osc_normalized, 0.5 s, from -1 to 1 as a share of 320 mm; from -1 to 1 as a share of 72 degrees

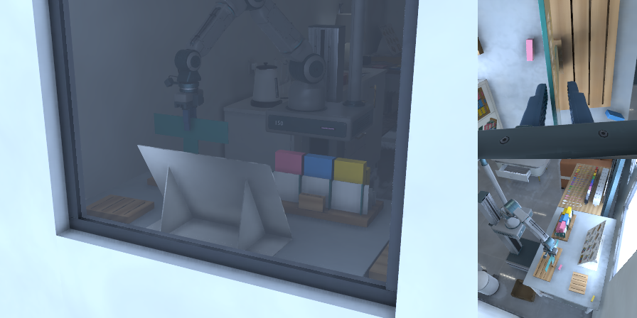R 563 -224 1014, 0 0 -100, -100 2 0, 24. Base. Camera 2274 880 1507, -84 -45 -29, -47 88 -1

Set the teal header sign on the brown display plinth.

[0.002, 0.003, -0.003, 0.000, 0.000, 0.000, 1.00, 0.000, 0.000, 0.000]
